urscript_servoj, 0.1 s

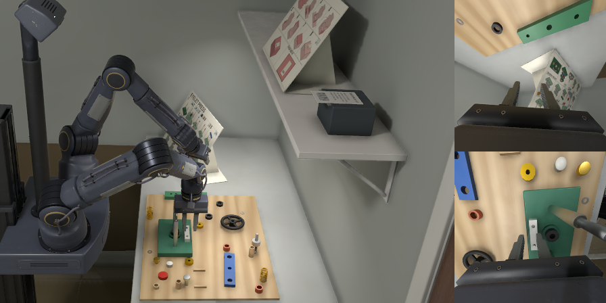R joints -2 54 29 97 -53 55 -30, 458 -30 66, 0 1 -100, -100 -2 0, 25. L joints -50 44 -50 109 -49 37 108, 505 262 171, 34 58 -74, -86 50 0, 43. Torso joints 521. Base. Camera 354 -1588 1190, 12 88 -47, 99 -9 8
servoj([-0.0371, 0.9355, 0.5045, 1.6978, -0.9179, 0.9652, -0.5197]) # right
rq_move(198) # right
servoj([-0.8713, 0.7673, -0.8664, 1.8951, -0.8466, 0.6445, 1.8893]) # left
rq_move(155) # left
set_torso([0.521])
set_base([0.000, 0.000, 0.0000])

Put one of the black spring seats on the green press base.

servoj([0.0416, 0.9192, 0.5514, 1.5941, -0.8680, 1.0309, -0.7114]) # right
rq_move(168) # right
servoj([-0.8567, 0.8253, -0.8200, 1.8284, -0.8024, 0.6752, 1.8907]) # left
